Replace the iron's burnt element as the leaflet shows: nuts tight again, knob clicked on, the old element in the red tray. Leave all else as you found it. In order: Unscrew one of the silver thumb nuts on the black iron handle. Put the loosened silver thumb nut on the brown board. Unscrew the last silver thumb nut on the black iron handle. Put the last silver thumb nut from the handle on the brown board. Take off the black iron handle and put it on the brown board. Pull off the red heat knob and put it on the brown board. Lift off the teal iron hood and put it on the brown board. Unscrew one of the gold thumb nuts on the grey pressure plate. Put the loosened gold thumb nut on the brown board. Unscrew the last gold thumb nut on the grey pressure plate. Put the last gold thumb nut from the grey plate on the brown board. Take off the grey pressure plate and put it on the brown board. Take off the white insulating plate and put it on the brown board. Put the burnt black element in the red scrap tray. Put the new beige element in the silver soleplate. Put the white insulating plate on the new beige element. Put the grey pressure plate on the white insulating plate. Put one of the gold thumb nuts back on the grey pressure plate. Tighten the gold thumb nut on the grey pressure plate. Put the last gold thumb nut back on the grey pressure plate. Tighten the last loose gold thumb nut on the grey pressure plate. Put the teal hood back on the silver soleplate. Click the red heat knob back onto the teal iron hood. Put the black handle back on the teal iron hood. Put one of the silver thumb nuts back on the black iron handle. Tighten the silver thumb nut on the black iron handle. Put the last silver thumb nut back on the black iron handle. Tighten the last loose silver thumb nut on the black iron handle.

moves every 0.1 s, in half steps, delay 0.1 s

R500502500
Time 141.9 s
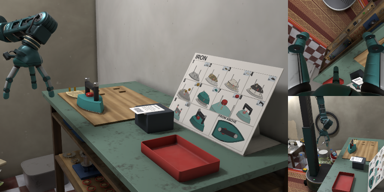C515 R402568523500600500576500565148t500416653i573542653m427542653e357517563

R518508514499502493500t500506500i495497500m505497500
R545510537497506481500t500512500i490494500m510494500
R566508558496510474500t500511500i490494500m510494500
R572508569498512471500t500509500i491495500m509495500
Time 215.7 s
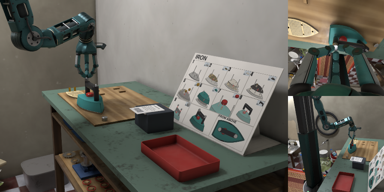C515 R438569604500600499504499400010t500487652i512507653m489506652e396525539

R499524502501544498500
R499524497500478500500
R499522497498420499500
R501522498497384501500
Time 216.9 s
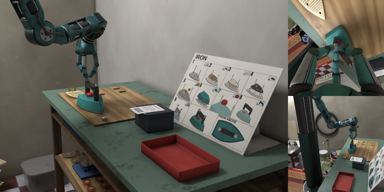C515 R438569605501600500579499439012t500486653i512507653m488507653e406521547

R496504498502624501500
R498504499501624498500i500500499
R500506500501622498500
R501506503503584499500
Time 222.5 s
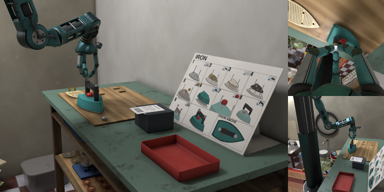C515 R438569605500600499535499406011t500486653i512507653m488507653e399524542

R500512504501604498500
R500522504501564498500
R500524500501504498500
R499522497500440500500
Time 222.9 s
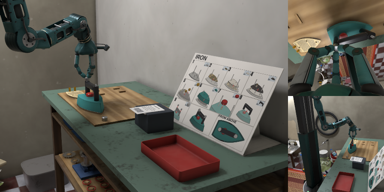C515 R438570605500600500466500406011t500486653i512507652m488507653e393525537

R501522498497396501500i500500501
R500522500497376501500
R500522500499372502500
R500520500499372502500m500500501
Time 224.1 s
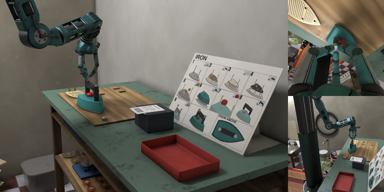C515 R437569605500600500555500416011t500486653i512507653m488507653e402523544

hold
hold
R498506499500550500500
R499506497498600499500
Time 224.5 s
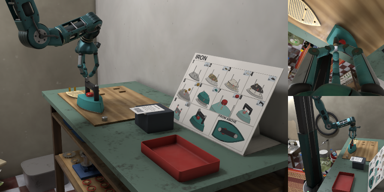C515 R438569605500600500555500417011t500486653i512507653m488507652e402523544

R497506497500624500500
R498506499501618498500
R499518502501586498500
R501526503501540498500
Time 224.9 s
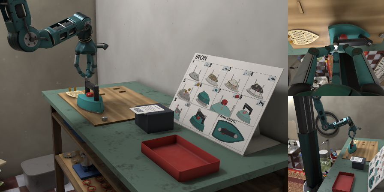C515 R438569605499600500482499402011t500486653i512507653m488507652e394525538

R500524500501472498500
R498520499500414500500
R500520500497382501500
R500520500497374501500m501500501
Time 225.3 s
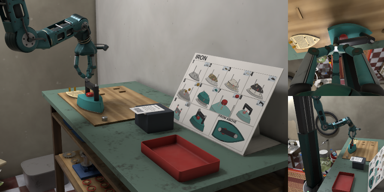C515 R438570605501600500491500400011t500486653i512507652m488507652e394525538

R500518500499372502500
R500518500501376503500
R500508500500408504500
R500498500498446504500
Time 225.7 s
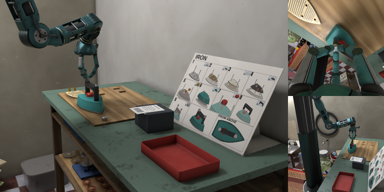C515 R438570605501600500571499429011t500486653i512507652m488507653e404522546

R500498500499476502500
Rm501499499
hold
hold
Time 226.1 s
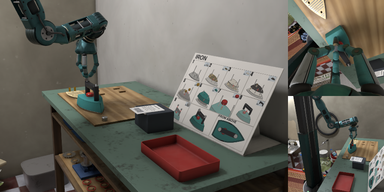C515 R438569605500600500586500448011t500486653i512507653m488507653e407520549

Rm499500500
hold
R501510503500518500500t500495500i504502500m495503500
R501516503500556500500t500491500i508505500m491505500
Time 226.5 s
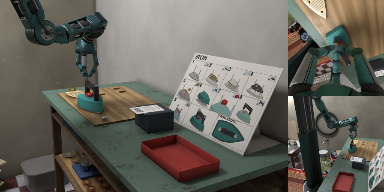C515 R438569605500600500586500448011t500486653i512507653m488507652e407520549

R500518500500586500500
R498514499500600500500t500495500
R498508499500602500500m498501500
R500506500501602498500
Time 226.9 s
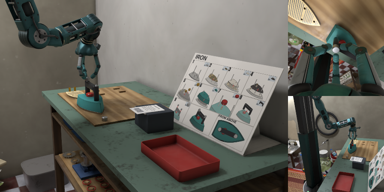C515 R438571605500600499548500412028t500477653i519511653m480511652e401523543

R502510501501602498500
R499518502501602498500
R499518502501584498500
R498514499501546498500
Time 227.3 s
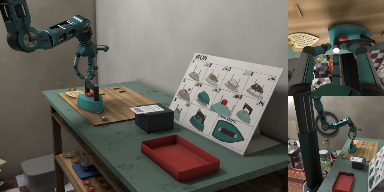C515 R438572605500600500477500403030t500477653i520512653m480512652e393525537

R500508500
hold
hold
Rt500505500i495497500m504498500
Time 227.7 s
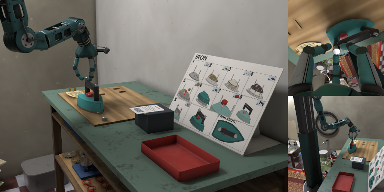C515 R438573605500600500458500409030t500477653i520512653m480512652e392526536

hold
R498506499t500505500i495497500m504498500
Rt500505500i494497499m504498500
Rt500505500i499499499m500500499
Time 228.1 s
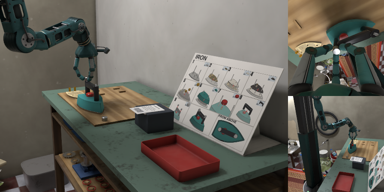C515 R438573605500600500458500409022t500482653i517510653m483510653e392526536

R500508500t500501499i497498498m501499499
Rt500506496i489494494m509495495
Rt500512493i481489490m518490491
Rt500517491i476486485m522487487
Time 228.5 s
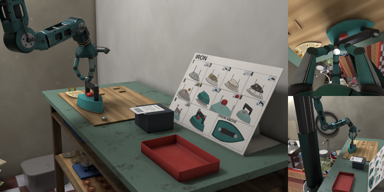C515 R438573605500600500458500409019t500484652i516509653m484510652e392526536

Rt500514493i479488488m519489489
Rt500511495i483491491m515492492
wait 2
R500504500
R500504500500482500500
R498504499500442500500
R498504499499410502500
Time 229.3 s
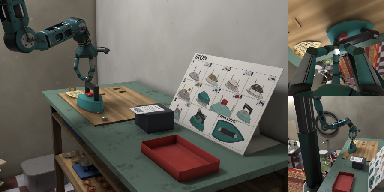C515 R438573605500600500466500406017t500485652i515509653m485509652e392526536

R500506500499396502500t500512494i482490490m516491491
R500506500502394501500t500513493i480489488m518490490
R501506498502394501500t500515492i478488486m520489488
R503504499500396500500i477487486m521488488
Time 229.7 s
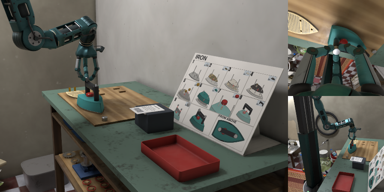C515 R438573605500600500538500408017t500485651i515509653m485509652e398524540

R503504499500396500500t500515492
R502502501499414502500
R502500501499452502500
R502498501
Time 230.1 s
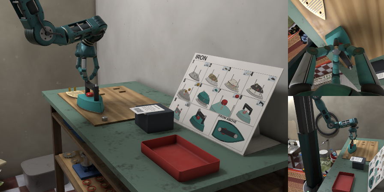C515 R437572605500600500587500450016t500485651i515508652m485509652e406520548

Rt500513494i479489488m519490489
Rt500510496i483491491m516492492
Ri483491491m516492492
Rt500510495i483491491m516492492
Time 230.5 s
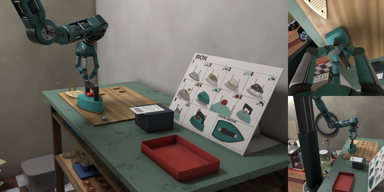C515 R438572605500600500588500452017t500485652i515509653m484509652e407520549

Ri483491491m516492492
hold
R494500504500504500500i483491491m516492492
R479486513500510500500i483491491m516492492
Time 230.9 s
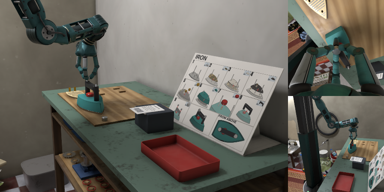C515 R438572605500600500588500452017t500485652i515509653m484509652e407520549

R459492523500518500500i482491490m516492491
R439526534500528500500i482491490m516492491
R428564538500532500500i482492490m516492491
R434584536500532500500t500511495i481491490m517492491
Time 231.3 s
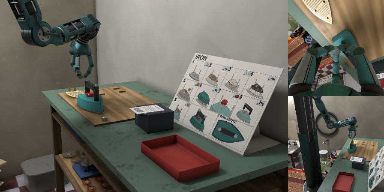C515 R428573611500600500579500439017t500485652i515509653m484509652e403521549

R448592529501532498500t500513494i479490488m519490489
R462596520503530499500t500514493i477489487m521489488
R478590510503526499500t500515492i476488485m522489487
R489578504502522501500i476488485m522489487
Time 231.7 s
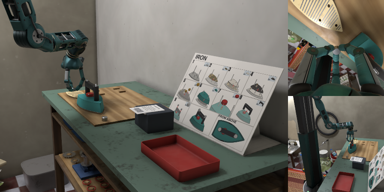C515 R418592617500600500562500422016t500485652i515509653m485509652e396523547

R497562503500516500500i476488486m522489487
R499546502i476488486m522489487
R500530500503502499500i476488486m522489487
Rt500513493i478490487m520490488
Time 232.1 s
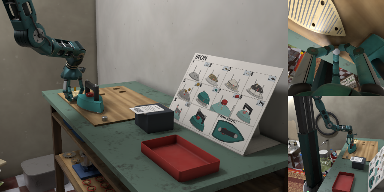C515 R417601617500600499557499418016t500485652i515509653m485509652e397523548

Rt500510495i482492490m516493491
Ri482492491m516493492
Ri482492490m516493491
Rt500506498i490496496m509496496
Rt500501500i499500500m501500500
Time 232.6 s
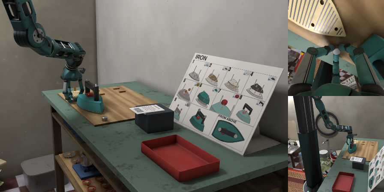C515 R417602617500600500557500418017t500485652i515509653m484509652e397523548

Rt500499500i501500500m499500500
Rt500499500i501501500m499500500
Rt500498499i502501499m499501499
Rt500498499i503501500m498501499
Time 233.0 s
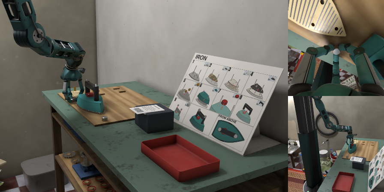C515 R417601617500600500557500418020t500483652i516509653m482510653e397523548

Rt500491500i509505500m493504500
Rt500486500i515508500m489507500
Rt500486501i517510500m490506501
Ri514508499
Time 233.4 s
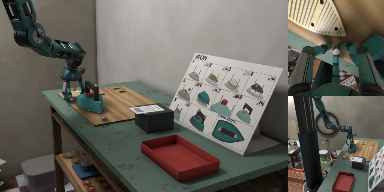C515 R417602617500600500557500418036t500474652i523513652m476514652e397523548

Ri509505499
Rt500499500i499500500
R500496500i495497501
R500472500500502500500
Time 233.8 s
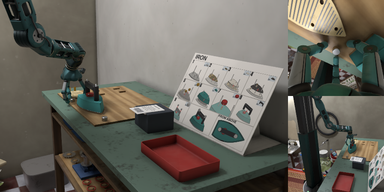C515 R417601617500600500557500418055t500466653i535520652m470517653e396523548

R500444500500508500500
R500422500500518500500i498499500
R504410495498526499500
R514406489498530499500
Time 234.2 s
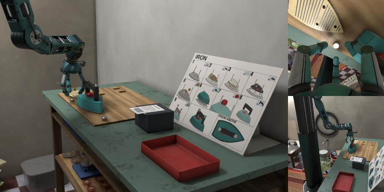C515 R417590617500600501551501414052t500466653i530517652m470517653e394524544

R530412476499532502500
R548428460499532502500
R565450448498532499500
R578470438498530499500
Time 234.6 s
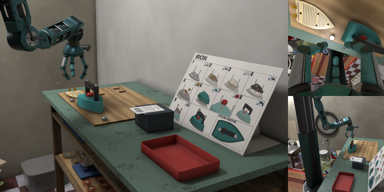C515 R423571612500600501532501405052t500466653i530517652m470517653e393525540

R581488435498530499500
R578500438500528500500
R566514446498526499500
R548530460498522499500
